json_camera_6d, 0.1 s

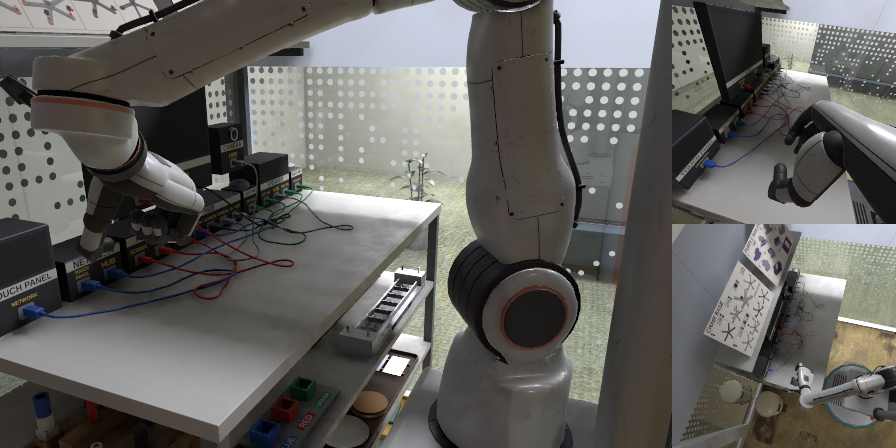R -290 31 757, -40 77 50, 47 -30 83, 23, tips 24 35 155, 24 98 157, 9 62 105, -14 57 93, -30 56 84. Base. Camera 415, -1 -95 -30
{"arm": {"position": [-0.290, 0.031, 0.757], "rotation": [-0.785, -0.570, 0.241, 0.470, -0.295, 0.832], "gripper": 0.023, "thumb": [0.024, 0.035, 0.155], "index": [0.024, 0.098, 0.157], "middle": [0.009, 0.062, 0.105], "ring": [-0.014, 0.057, 0.093], "little": [-0.030, 0.056, 0.084]}, "base": [0.000, 0.000, 0.000]}

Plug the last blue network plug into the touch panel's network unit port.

{"done": true}
